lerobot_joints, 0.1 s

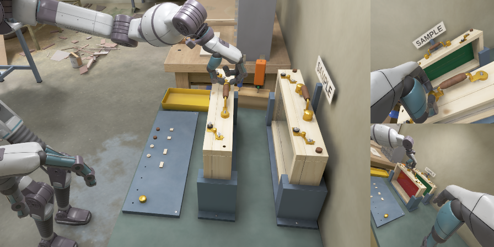R joints 74 99 -54 111 118 -34 -29, 618 -515 347, 25 15 -96, 84 46 30, 119, tips 21 -14 152, 30 130 154, 6 130 155. L joints 90 16 -52 75 29 -87 47, 930 40 269, 0 1 -100, -99 -12 0, 4, tips 25 -41 133, 27 -76 135, 8 -54 93. Torso joints 472. Base. Camera 952 -829 783, -16 77 -62, 99 15 -6
{"right_j1.pos": 73.6, "right_j2.pos": 98.9, "right_j3.pos": -54.1, "right_j4.pos": 110.6, "right_j5.pos": 117.9, "right_j6.pos": -33.6, "right_j7.pos": -29.2, "right_grip.pos": 100, "right_thumb_x.pos": 21.3, "right_thumb_y.pos": -13.6, "right_thumb_z.pos": 151.9, "right_index_x.pos": 29.9, "right_index_y.pos": 129.6, "right_index_z.pos": 153.6, "right_middle_x.pos": 5.7, "right_middle_y.pos": 130.3, "right_middle_z.pos": 154.5, "left_j1.pos": 89.6, "left_j2.pos": 16.2, "left_j3.pos": -51.7, "left_j4.pos": 75.4, "left_j5.pos": 28.9, "left_j6.pos": -87.2, "left_j7.pos": 47.0, "left_grip.pos": 3, "left_thumb_x.pos": 24.5, "left_thumb_y.pos": -40.9, "left_thumb_z.pos": 132.7, "left_index_x.pos": 26.5, "left_index_y.pos": -75.9, "left_index_z.pos": 134.8, "left_middle_x.pos": 8.5, "left_middle_y.pos": -54.1, "left_middle_z.pos": 92.5, "t1.pos": 472.1, "forward.pos": 0.0, "left.pos": 0.0, "turn_left.pos": 0.0}

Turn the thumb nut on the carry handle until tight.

{"right_j1.pos": 73.6, "right_j2.pos": 98.7, "right_j3.pos": -53.8, "right_j4.pos": 110.5, "right_j5.pos": 117.6, "right_j6.pos": -33.9, "right_j7.pos": -28.9, "right_grip.pos": 100, "right_thumb_x.pos": 21.2, "right_thumb_y.pos": -13.5, "right_thumb_z.pos": 151.9, "right_index_x.pos": 30.0, "right_index_y.pos": 129.5, "right_index_z.pos": 153.6, "right_middle_x.pos": 5.7, "right_middle_y.pos": 130.2, "right_middle_z.pos": 154.5, "left_j1.pos": 89.1, "left_j2.pos": 19.1, "left_j3.pos": -49.6, "left_j4.pos": 73.9, "left_j5.pos": 43.4, "left_j6.pos": -76.6, "left_j7.pos": 21.0, "left_grip.pos": 3, "left_thumb_x.pos": 24.2, "left_thumb_y.pos": -41.3, "left_thumb_z.pos": 133.3, "left_index_x.pos": 26.5, "left_index_y.pos": -75.0, "left_index_z.pos": 135.8, "left_middle_x.pos": 8.4, "left_middle_y.pos": -54.9, "left_middle_z.pos": 92.7, "t1.pos": 471.4, "forward.pos": 0.1, "left.pos": 0.0, "turn_left.pos": 0.0}
